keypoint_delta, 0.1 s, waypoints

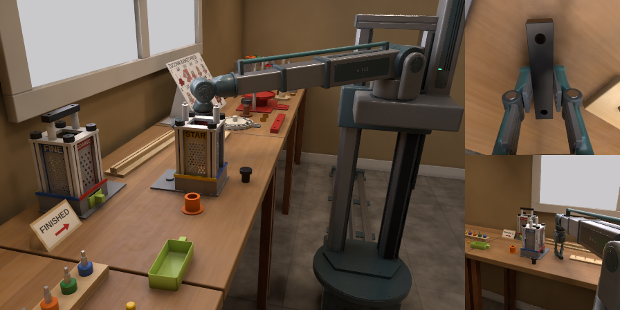R -90 484 1191, 0 100 0, -40 0 92, 21. Base. Camera 508, 1 37 93, 100 -2 0

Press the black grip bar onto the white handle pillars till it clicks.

R509390489495500509509500495 B500500500
